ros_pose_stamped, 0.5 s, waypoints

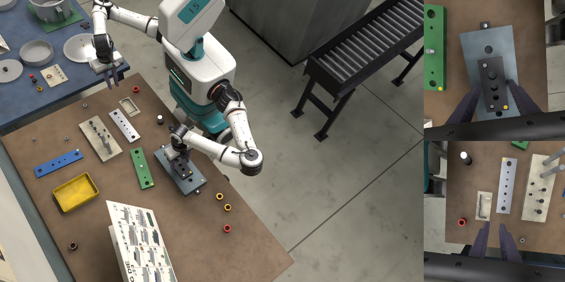R 370 -208 184, 0 3 -100, 100 -1 0, 23. L 308 256 57, 0 0 -100, -100 -1 0, 67. Base. Camera 693 858 1453, -35 -38 -86, -80 59 7
right_pose: {position: {x: 0.3700, y: -0.2076, z: 0.1839}, orientation: {x: -0.712, y: -0.702, z: -0.010, w: 0.008}}
right_gripper: {position: 0.0227}
left_pose: {position: {x: 0.3079, y: 0.2565, z: 0.0572}, orientation: {x: 0.709, y: -0.705, z: 0.002, w: 0.000}}
left_gripper: {position: 0.0669}
base: {forward: 0.0000, left: 0.0000, turn_left: 0.000}

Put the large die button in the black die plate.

right_pose: {position: {x: 0.4538, y: -0.2758, z: 0.1234}, orientation: {x: -0.748, y: -0.648, z: -0.111, w: 0.093}}
right_gripper: {position: 0.0450}
left_pose: {position: {x: 0.3508, y: 0.3133, z: 0.1598}, orientation: {x: 0.709, y: -0.705, z: 0.001, w: -0.001}}
base: {forward: -0.0001, left: -0.0001, turn_left: 0.000}
